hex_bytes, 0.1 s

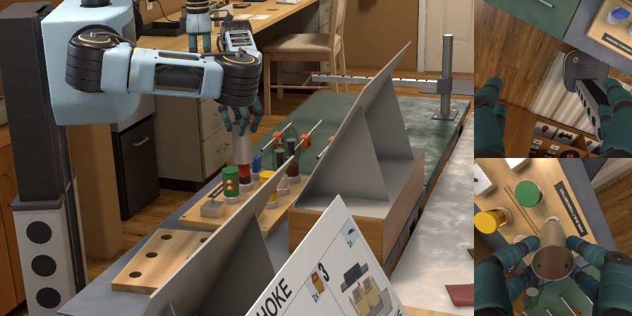R -20 573 1776, 0 100 -1, -60 1 80, 29, tips 19 -22 130, 19 23 131, -19 22 131, -19 -23 130. L -119 469 2028, 0 100 0, 2 0 -100, 112, tips 19 66 131, 19 -66 131, -19 -66 131, -19 66 131. Base. Camera 754, -2 34 94, 100 5 0

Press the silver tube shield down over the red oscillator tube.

802804876800800800DFA800800800800800800800800800800800800800800800800800800000800800800800800800800800800800800800800800800
